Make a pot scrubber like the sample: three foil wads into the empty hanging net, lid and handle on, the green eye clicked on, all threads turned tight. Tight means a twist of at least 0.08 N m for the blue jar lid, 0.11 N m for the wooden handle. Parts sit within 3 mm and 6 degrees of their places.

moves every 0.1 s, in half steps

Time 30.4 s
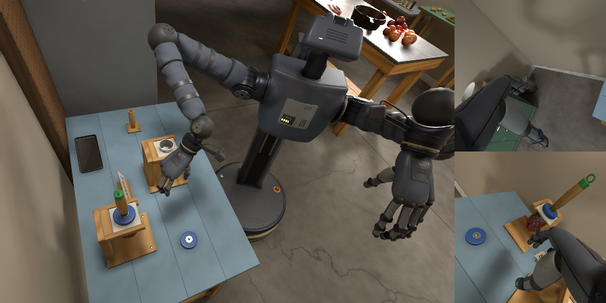C549 R493687362499600501437500423072t515503625i524590626m506590626r490540566l478539559e470605443 L600605313500600500516500599096t515512623i521394624m504394625r487393622l472396602e667600364

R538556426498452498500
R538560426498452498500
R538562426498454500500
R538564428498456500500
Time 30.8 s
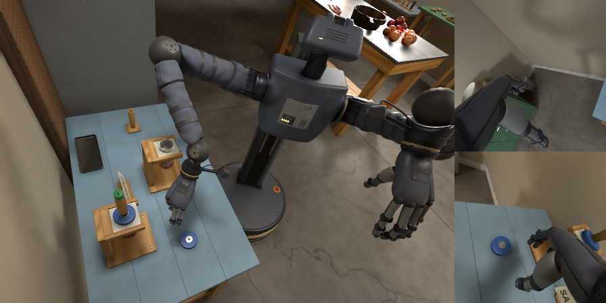C549 R502700345499600501468500405072t515503625i524590626m506590626r490540566l478539559e474607426 L600605313500600500516500599096t515512623i521394624m504394625r487393622l472396602e667600364

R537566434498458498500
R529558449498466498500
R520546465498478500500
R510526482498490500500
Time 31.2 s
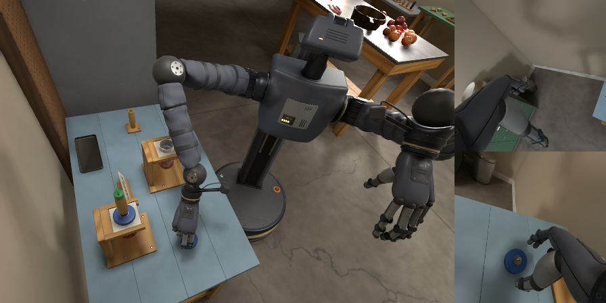C549 R508713334500600501493501400072t515503625i524590626m506590626r490540566l478539559e479613411 L600605313500600500516500599096t515512623i521394624m504394625r487393622l472396602e667600364

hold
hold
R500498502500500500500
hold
